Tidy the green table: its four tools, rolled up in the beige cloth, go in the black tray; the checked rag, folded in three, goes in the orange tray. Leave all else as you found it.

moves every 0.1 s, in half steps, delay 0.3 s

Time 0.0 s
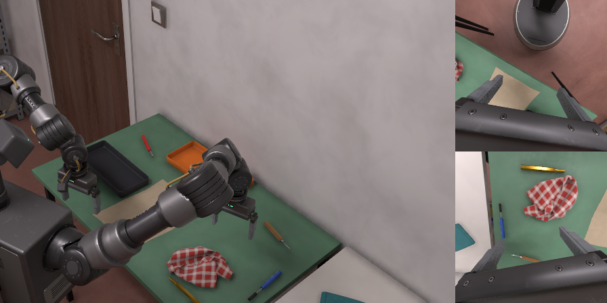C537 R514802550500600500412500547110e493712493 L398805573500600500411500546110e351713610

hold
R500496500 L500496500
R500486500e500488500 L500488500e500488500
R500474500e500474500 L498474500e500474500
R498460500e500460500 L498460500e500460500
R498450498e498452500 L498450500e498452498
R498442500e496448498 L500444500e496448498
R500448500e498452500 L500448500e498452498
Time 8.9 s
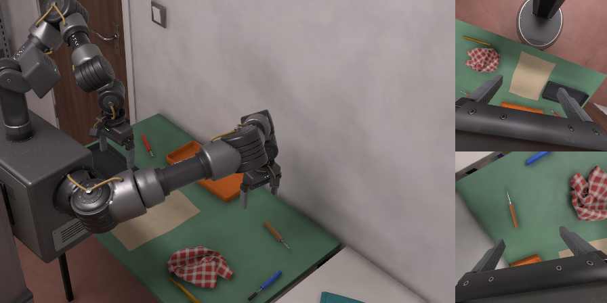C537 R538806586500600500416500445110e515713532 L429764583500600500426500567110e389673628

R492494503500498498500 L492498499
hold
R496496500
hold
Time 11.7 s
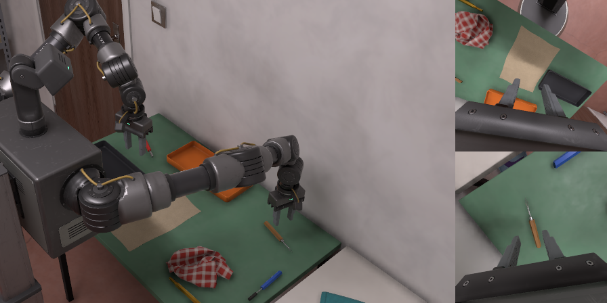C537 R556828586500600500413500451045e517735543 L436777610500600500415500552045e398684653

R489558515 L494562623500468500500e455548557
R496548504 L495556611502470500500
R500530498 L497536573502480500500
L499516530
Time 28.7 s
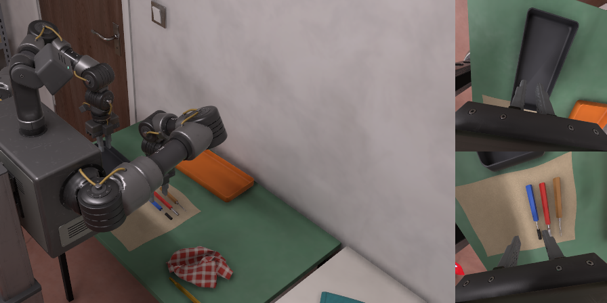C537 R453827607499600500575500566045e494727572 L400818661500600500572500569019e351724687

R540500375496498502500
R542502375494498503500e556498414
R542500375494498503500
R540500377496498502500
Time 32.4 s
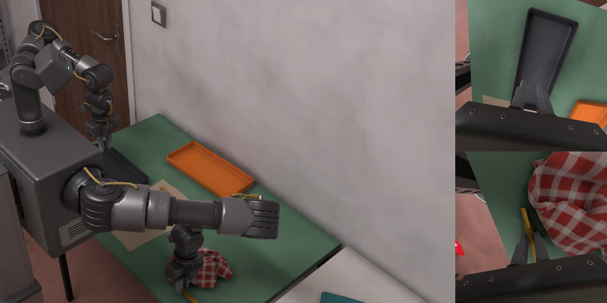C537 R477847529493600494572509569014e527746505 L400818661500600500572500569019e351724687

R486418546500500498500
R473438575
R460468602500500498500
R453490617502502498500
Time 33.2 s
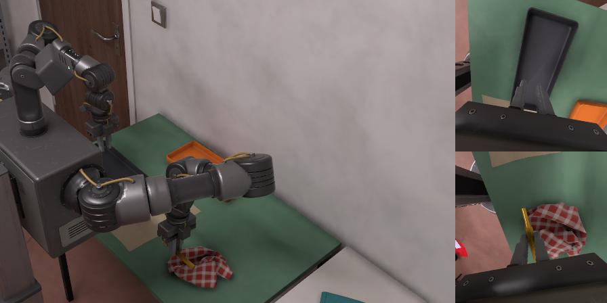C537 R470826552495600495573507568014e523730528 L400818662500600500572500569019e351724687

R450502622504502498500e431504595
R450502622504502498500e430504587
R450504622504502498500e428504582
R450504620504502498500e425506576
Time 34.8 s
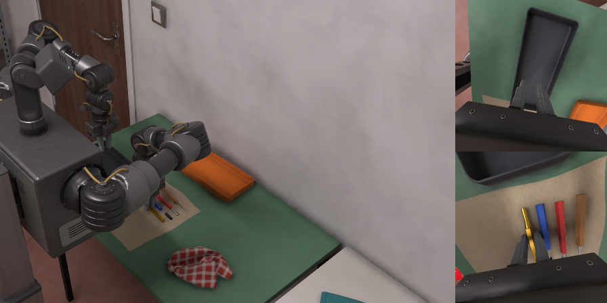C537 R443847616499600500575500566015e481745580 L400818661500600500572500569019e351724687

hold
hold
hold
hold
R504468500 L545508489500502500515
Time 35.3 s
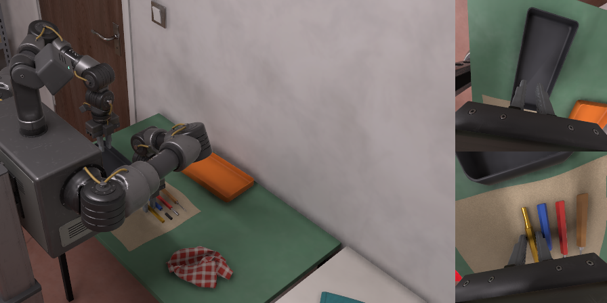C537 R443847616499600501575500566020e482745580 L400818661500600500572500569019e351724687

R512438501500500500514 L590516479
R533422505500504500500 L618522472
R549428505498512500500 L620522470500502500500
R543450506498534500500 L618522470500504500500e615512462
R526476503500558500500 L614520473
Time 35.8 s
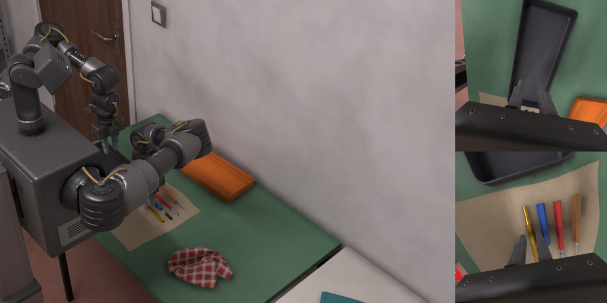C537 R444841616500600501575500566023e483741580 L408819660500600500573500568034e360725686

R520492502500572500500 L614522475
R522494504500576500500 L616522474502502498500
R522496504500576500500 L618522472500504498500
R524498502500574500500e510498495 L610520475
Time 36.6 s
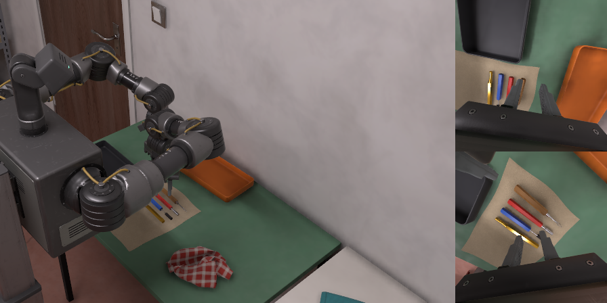C537 R457830617499600501600501497034e492736574 L454828649500600499575501566034e402733667

R528498503500574500500e509496493 Le500494502
R528498503500574500500e511506491
R528498503500574500500e509496493 Le502496498
R524502502500574500500e508500495
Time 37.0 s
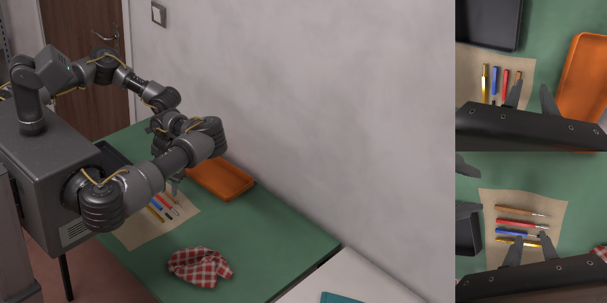C537 R462830618500600500582500443034e493735573 L457829648500600500576500565034e405734664

R527498505500574500500e510502495
R526500503500574500500e511510491
R528498503500574500500e508494495
R526498503500574500500e506496497
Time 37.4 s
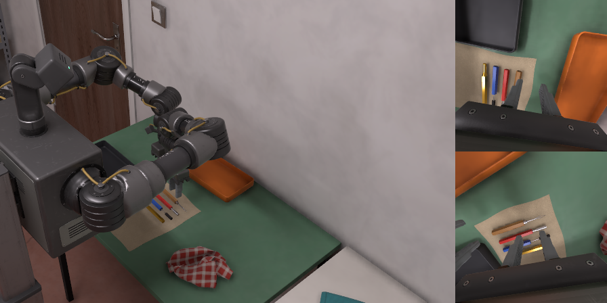C537 R468829619500600500543500410034e495735571 L458829648500600500576500565034e405733664

R526498503500574500500e508502495
R524498504500574500500e508502495
R526500503500574500500e506496497
R528498503500576500500
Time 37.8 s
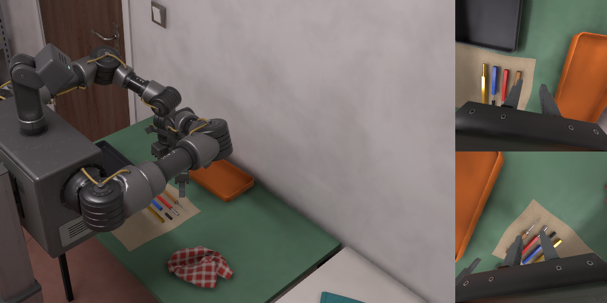C537 R473829620500600500493500400034e497735570 L458829648500600500576500565034e405733664

R528498503500574500500e506498497
R524500502500570500500e506500497
R516498502500546498500e500494502
hold
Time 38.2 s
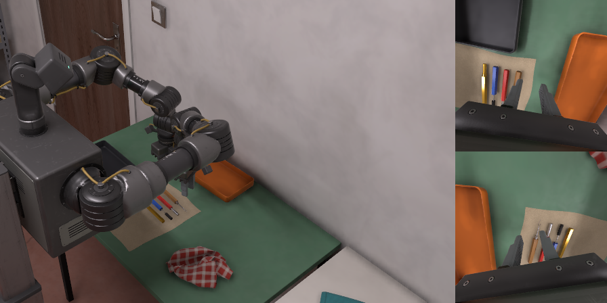C537 R478829621500600500450500413034e498735569 L458829648500600500576500565034e405733664

hold
hold
hold
R500540500 L498540498
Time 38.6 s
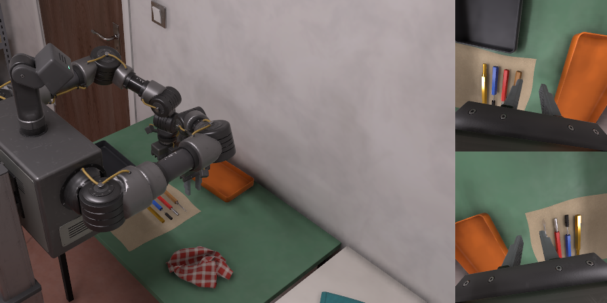C537 R481829621501600500424500435034e498734568 L458829648500600500576500565034e405733664

R500576500 L496576496
R500590500 L494590497
R502570504 L498572500
R500550500 L498550498
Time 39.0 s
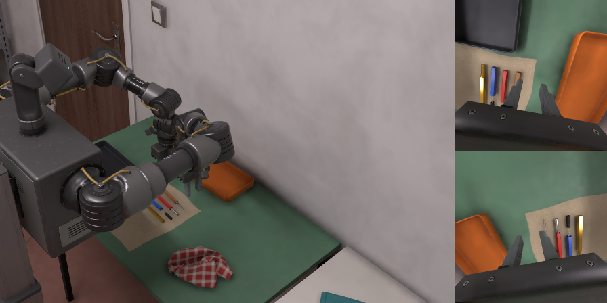C537 R481836621501600500425500434034e497740569 L457836647500600500576500565034e406738663

R498530498502500500491 L498530496500500498490
R500516500 L495530494
R502510500500500500483 L496530496500500500483e502512498
R502504500 L496530496
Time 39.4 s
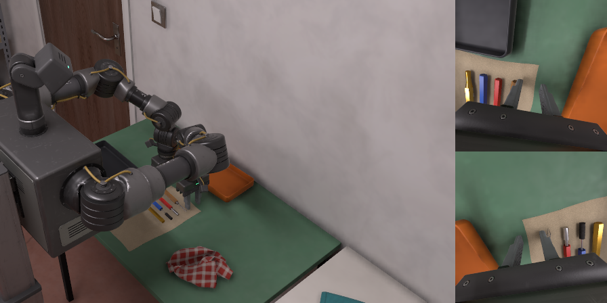C537 R481846621501600500425500434034e495746570 L457844648500600500576500565034e406744662

R500504498500500500491 L498512498502498500492
L498504498
R498504498 L496504496500500500495
R498504496 L496504496
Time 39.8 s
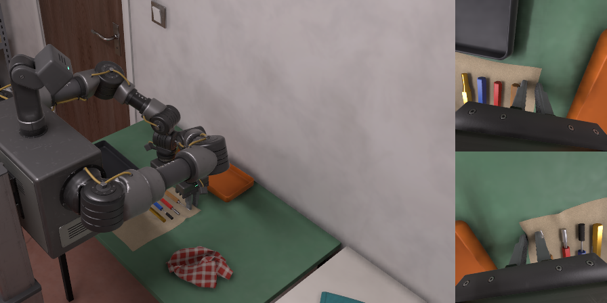C537 R481847621500600500425500434010e495748570 L456847647500600500576500565010e407746662

R496504496 L496504498
hold
hold
hold
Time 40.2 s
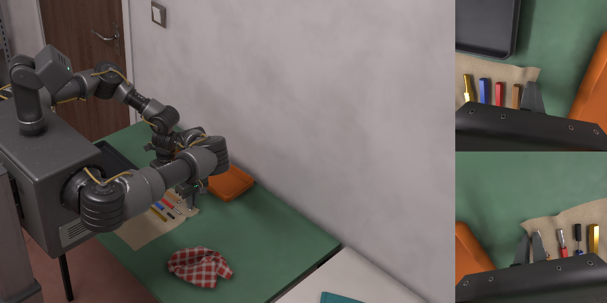C537 R480847620501600500425501434008e496748569 L456847646500600500576500566000e406746662

L496482502500500500533
L492460505
L485446516
L478454520
L484472518500500502500
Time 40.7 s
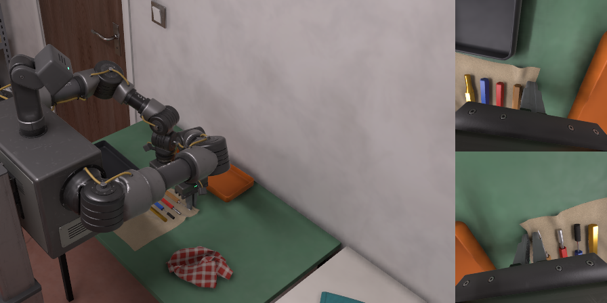C537 R480847620501600500425501434008e496748569 L455845646500600500576500566000e405743664

L495488509
hold
hold
hold
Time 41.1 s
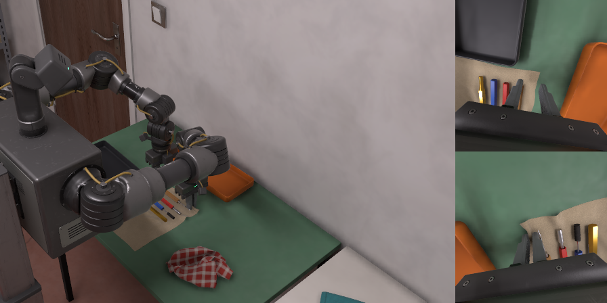C537 R480847620501600500425501434008e496748569 L452838649500600500576500566033e402739667

hold
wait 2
L502516500
L504532502
L504540504
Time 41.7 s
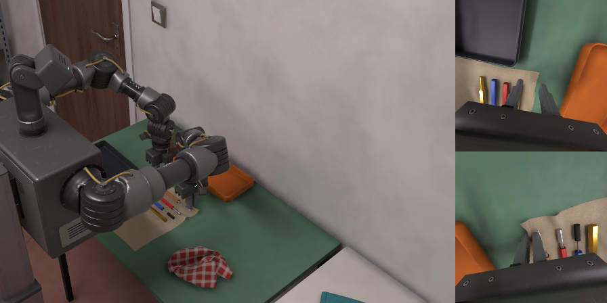C537 R480847620500600500425501434008e496748569 L452837650500600500576500566033e402739667

L507538505
L504532504
L502526502500500500493
L500516500
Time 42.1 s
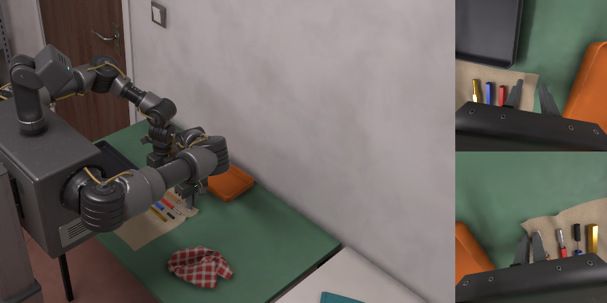C537 R480847620500600500425501434008e496748569 L453843650500600500576500566033e403742666

L498508498500500500485
L498504498
L498504498500500498491
L498504498
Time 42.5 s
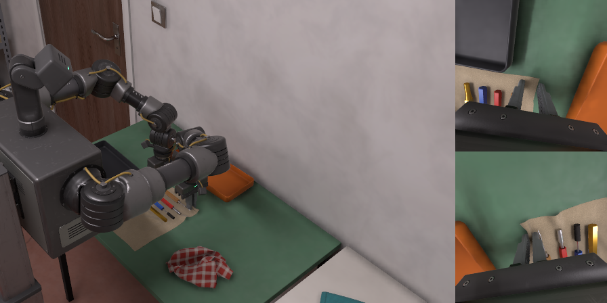C537 R480847620501600500425501434008e496748569 L453847650499600500576500566019e404746664

L498504498
hold
L496506498
hold
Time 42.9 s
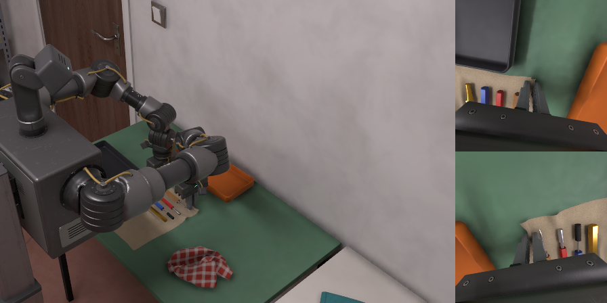C537 R480847620501600500425501434008e496748569 L453847650500600500576500565008e403746665

hold
hold
R495484494 L496484498
R489464489e512470495 L493464495e497468508
R480450484 L487448487
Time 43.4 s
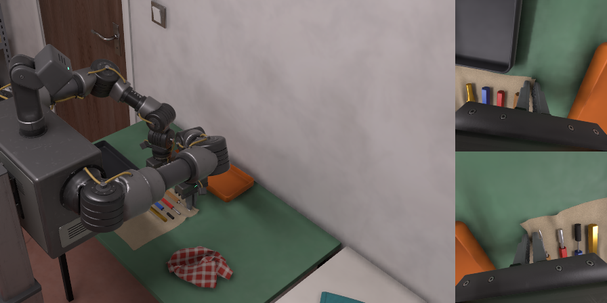C537 R480847620501600500425501434008e496748569 L452847649500600500576500565008e403746665

R474452476 L478452480
R465460467 L467460471
R458468464 L460468466
R456480458 L456480458
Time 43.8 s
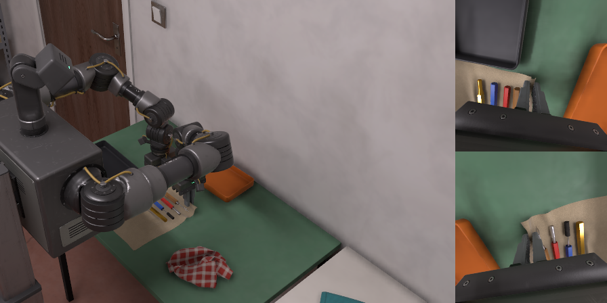C537 R477839617501600500425501434008e498742568 L450839647500600500576500565008e401740668

R452488459 L452490459
R454500458 L451500457
R454510458e496510502 L452508459
R456516460e496512502 L456516462
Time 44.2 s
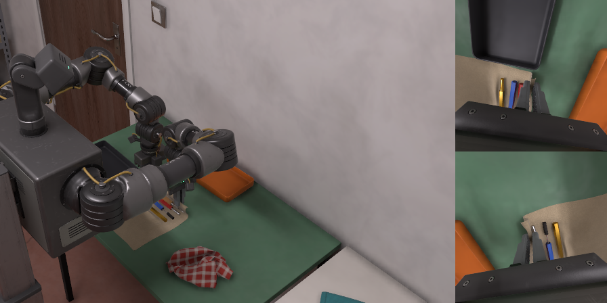C537 R469835610501600501425501434008e501740566 L443835641501600500576499566008e398737670

R458522464498500502500 L460522464
R465528469 L467530469
R474530476500500500504 L473530475500500502504e504522496
R482522484500500500500 L482522484e504516496
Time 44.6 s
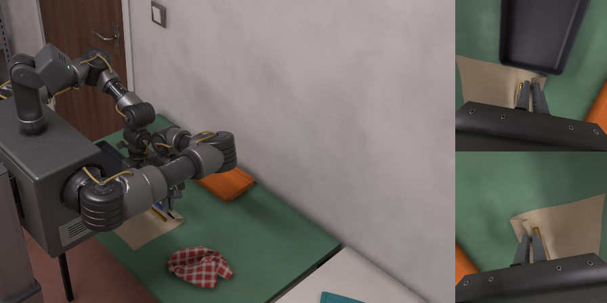C537 R459837602500600500425501434008e500743566 L432837632500600500576500566008e395741671

R489510491500500500512 L489508491500500500512e502504498
R493500495 L493502495
R491500493 L491500495
R482498484 L482498484
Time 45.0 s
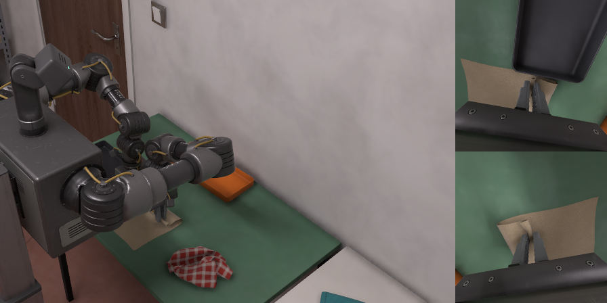C537 R455841598500600500425500434020e499747566 L428841628500600500576500566020e396744671

R469496473500500500514e491490511 L469496473500500500514
R456488462e487486515 L458490458
R449480453e480470524 L451482449
R438472444e469464531 L446472437e532484481
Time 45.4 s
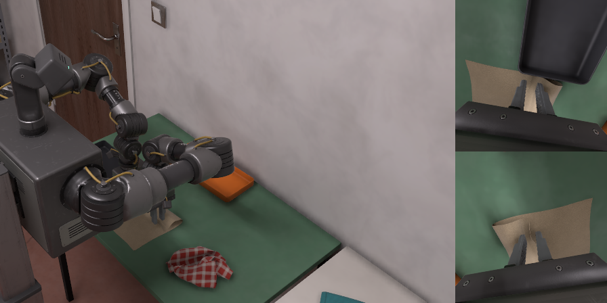C537 R452841595500600500425500434034e498746567 L425841625500600500575500566033e396744671

R433466436e461466536 L443464429e553464465
R431462436e456472539 L440462426e566458451
R436464440e444456546 L443464429
R458476460e455460535 L463476455
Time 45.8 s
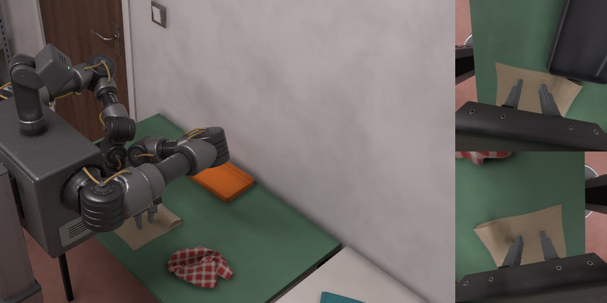C537 R440836585501600501425501434034e493740573 L415836614501600500575499566034e402741667

R482490482498500500500 L484490481
hold
R502502502
hold
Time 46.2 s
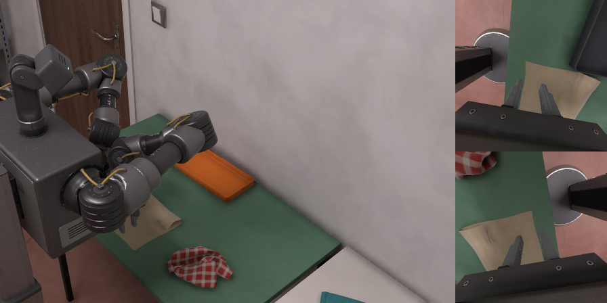C537 R431831576501600501425501434034e485735579 L407831604501600501575499566034e410737659

hold
hold
R498498500 L500498498
hold
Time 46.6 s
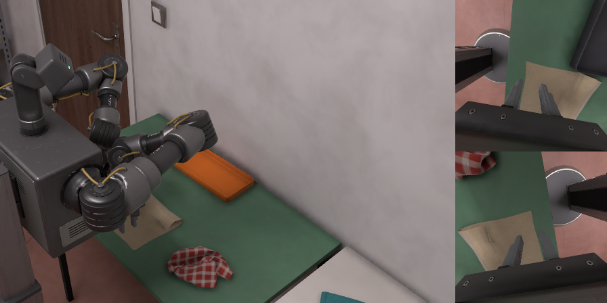C537 R431831576500600500425500434034e485734579 L407831604500600500576500566034e411737659

hold
hold
R512532497500498500500 L505532491500498500500
R522564496500494500500 L513564487500494500500
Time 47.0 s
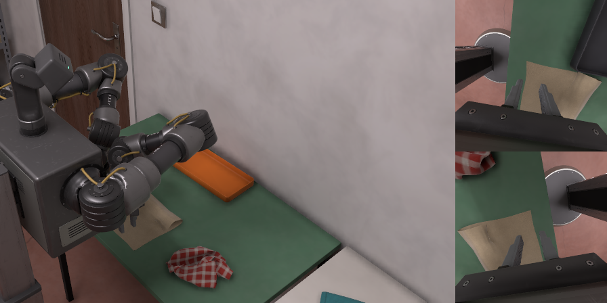C537 R431831576500600500425500434034e485734579 L407831604500600500575500566034e411737659

R521576494 L513576489
R512562497 L508562495
R502542500 L500544498
R498528500500500500491 L498528500500500500491
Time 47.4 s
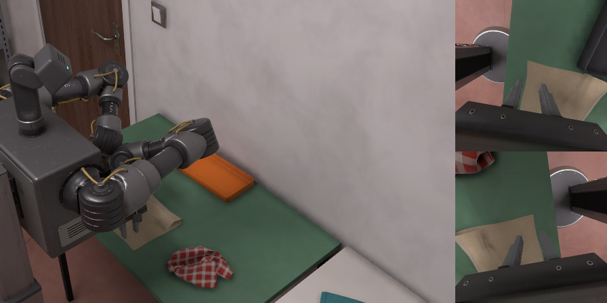C537 R434841576500600500426500432034e488743576 L409841602500600500574500567034e411747657

R500514502 L500514500
R502506502500500500483 L504506502500500500483
R504502502 L504502502
R504502502500500500492 L502502504500500500491
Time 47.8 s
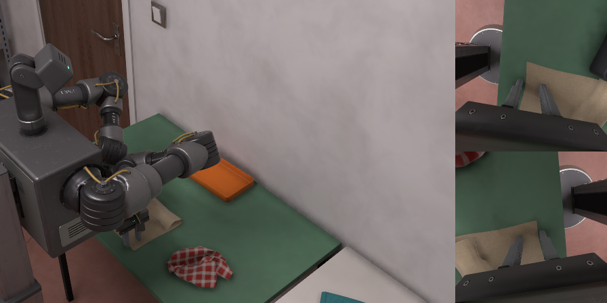C537 R434847576500600500426500432031e488749575 L409847602500600500574500568034e410753657

R504502504 L502504504
R502502504500500500495 L502504504500500500495
R504504504 L502504504
R504504502 L502504504
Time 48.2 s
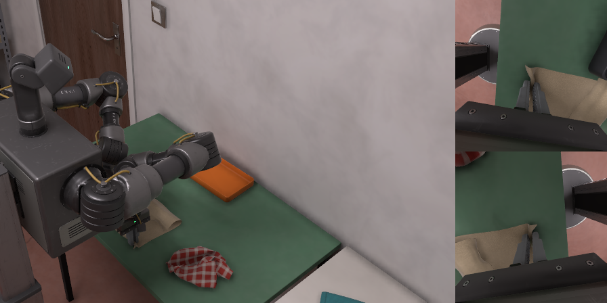C537 R435847576500600500426500432008e488749575 L409847602500600500574500567008e409753657

R504504502
hold
R502504500500500500490
R502504500
